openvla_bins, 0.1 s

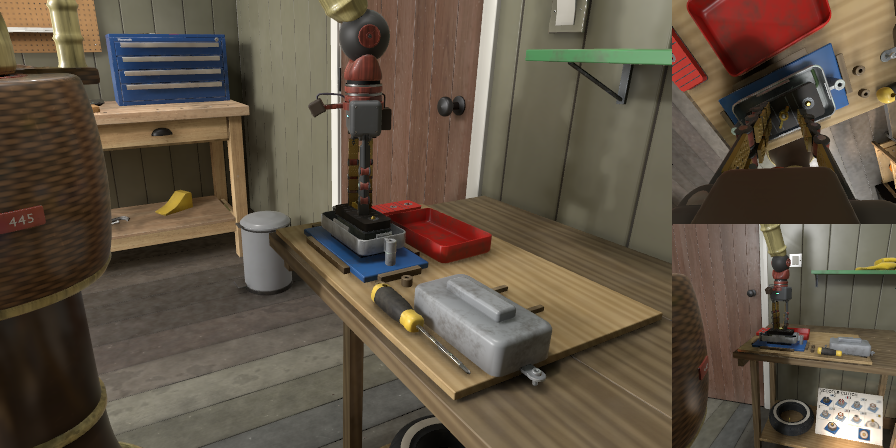R 47 -45 885, 0 94 35, 6 34 -94, 41. Base. Camera 377, 0 -94 -34

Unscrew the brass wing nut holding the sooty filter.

128 128 128 128 172 144 80 128 128 128
